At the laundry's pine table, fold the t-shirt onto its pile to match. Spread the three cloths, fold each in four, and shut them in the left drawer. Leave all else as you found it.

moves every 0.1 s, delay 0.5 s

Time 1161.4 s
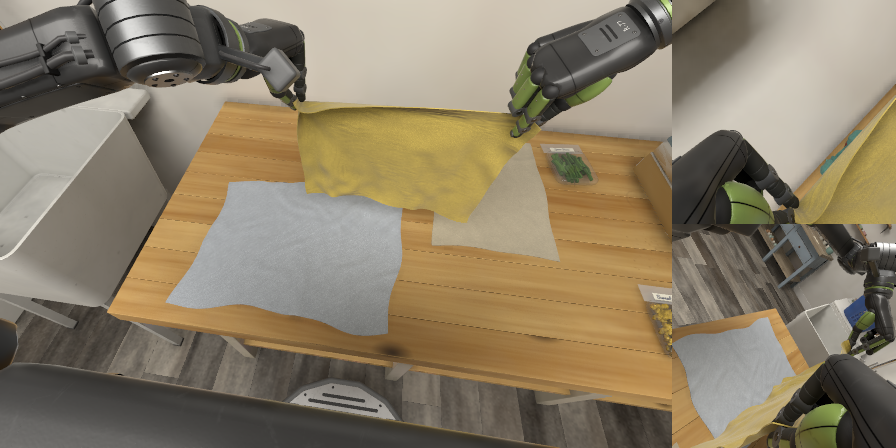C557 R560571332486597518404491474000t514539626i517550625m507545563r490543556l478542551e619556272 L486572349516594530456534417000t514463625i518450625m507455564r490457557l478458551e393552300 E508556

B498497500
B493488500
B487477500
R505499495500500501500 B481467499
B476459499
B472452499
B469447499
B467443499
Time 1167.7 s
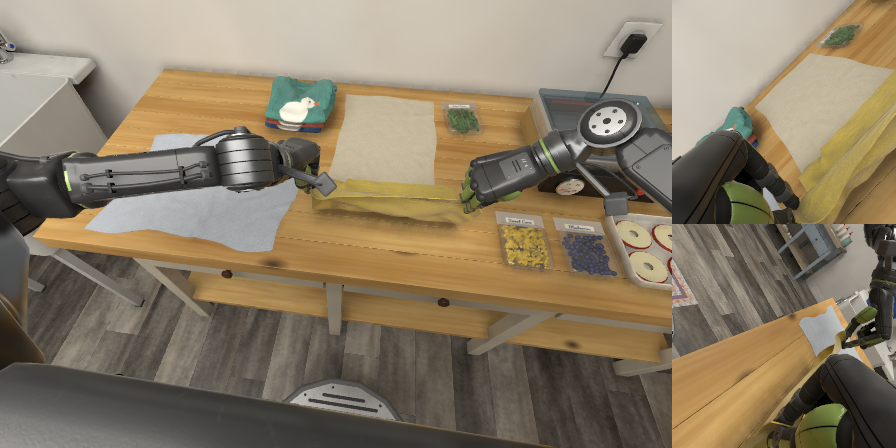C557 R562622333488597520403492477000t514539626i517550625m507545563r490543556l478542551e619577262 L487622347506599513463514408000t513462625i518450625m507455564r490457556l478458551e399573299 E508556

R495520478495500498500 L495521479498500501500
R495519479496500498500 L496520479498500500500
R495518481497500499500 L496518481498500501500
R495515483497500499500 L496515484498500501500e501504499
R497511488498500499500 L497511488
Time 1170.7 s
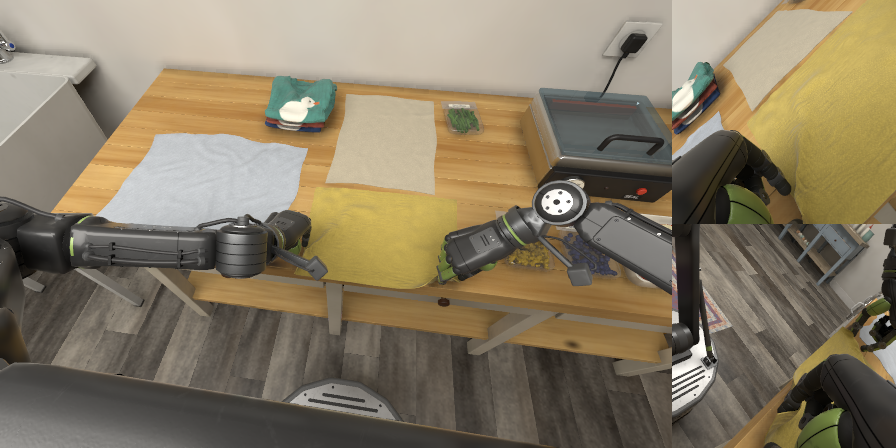C557 R556645310494600502403495477014t515527624i515568625m507543572r490541563l479539558e621583254 L482645324502600505465505407013t515473624i515433625m507457574r490460565l478460557e395584291 E508556

Rt500490502i499505502m499500502r500500502l500500502
Ri499506502m499500502r500500502l500500502
Rt500492501m500500502r500500502l500500502
R499498498t500489500i500509500m500500501r500500502 L500499498t500511500i500489500
R499495497500502500500t500479500i500521500 L499496498t500523500i500477500
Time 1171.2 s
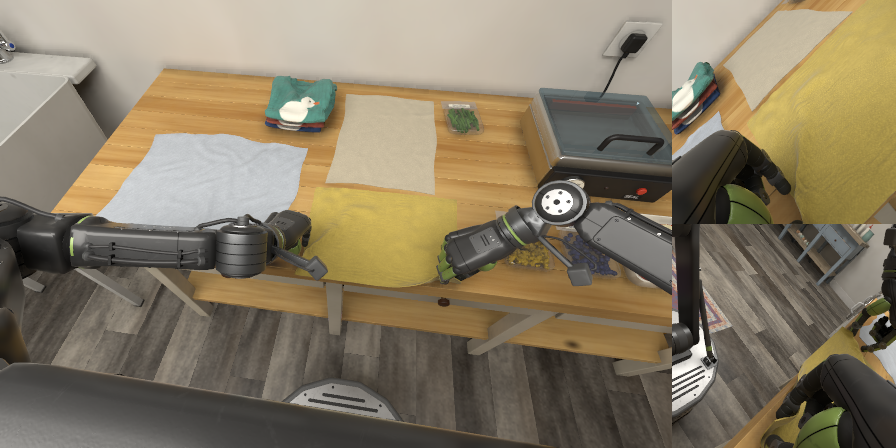C557 R556645310494600502403495477001t515536623i516562624m507543572r490541563l479540558e621583254 L482645324502600505465505407014t515474624i515433625m507457574r490460566l478460559e395584291 E508556

R500491496500505500500t500476500i500523500 L498491497500499500500t500522500i500478500
R500486494499508499500 L497486496500498500500
R499484493498510499500e504491498 L497484495500498500500
R499483493498512500500t500498500 L497484495500498500500
R500486495498514500500 L497486497500498500500
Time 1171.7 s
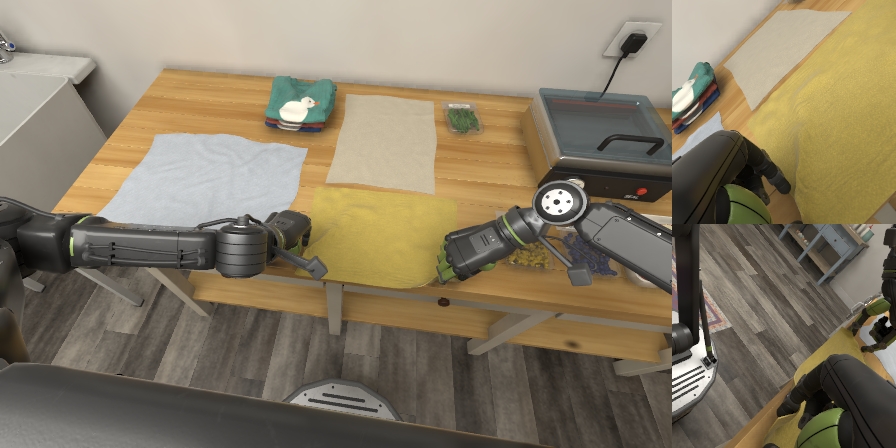C557 R556645310494600502403495477015t515525624i515568626m506543573r490541565l479539559e621582254 L482645324502600505465505407018t515476624i515430625m507457574r490460566l478461559e395584291 E508556

R501490497499516500500 L498490498500498501500
R501493498500518500500 L498493499
R501494498500518499500 L498494499499499500500
R501494498500518499500 L497494499499498500500
R501494498500519500500 L498495499
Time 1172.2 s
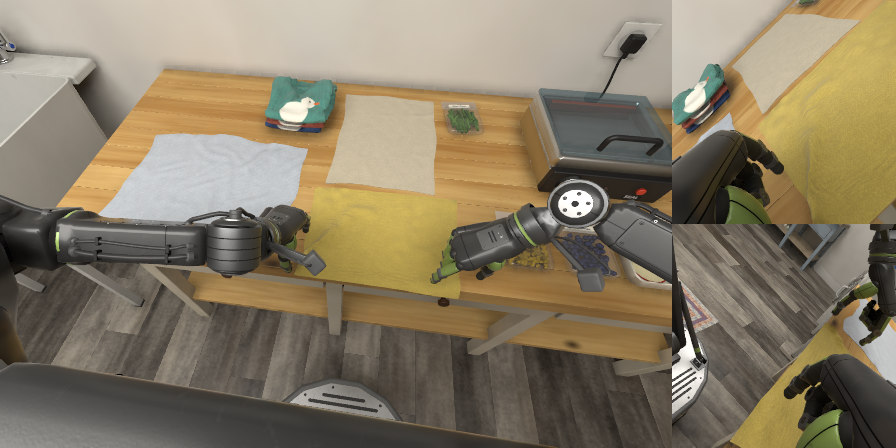C557 R556637307495600500400495495051t515502625i515591626m506543574r490541566l479539559e626577249 L480637323502600505468505405051t515498624i515408625m507457574r490460566l478461559e394581291 E508556

R501495499499519500500 L498495499500499500500
R501495499499518499500 L498495500499498500500
R501496499500518499500 L498495500
R502496499500519499500 L498496499499499500500
R502496499500519499500 L498496499500499501500
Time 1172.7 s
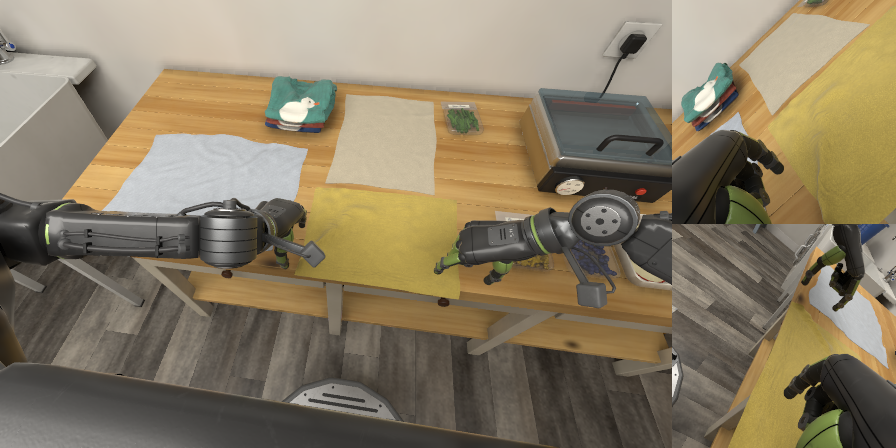C557 R557633307496600501403496524050t515502625i515591626m506543574r490541566l479539559e628574243 L479633323501600504470504405051t515498624i515408625m507457574r490460566l478461559e393580292 E508556

R501496500500519500500 L498496500500498501500
R502497501500519500500 L498497500
R502497501499518499500 L498497500499498500500
R502497500499518499500 L498497500
R502497501500519500500 L498497500500498500500
